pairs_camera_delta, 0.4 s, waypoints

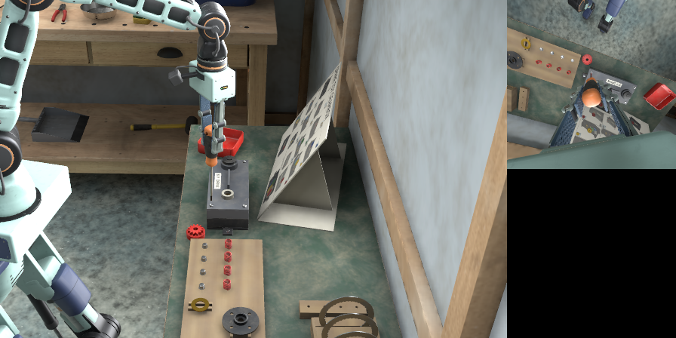R -94 -66 1524, -4 83 55, -58 -47 67, 32. Base. Camera 1051, 3 -83 -56

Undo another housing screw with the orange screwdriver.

position x=-1 y=+11 z=+7 rotation rx=+0.1 ry=+0.0 rz=+0.0 grip=-32 | base forward=+0 left=+0 turn_left=+0.0
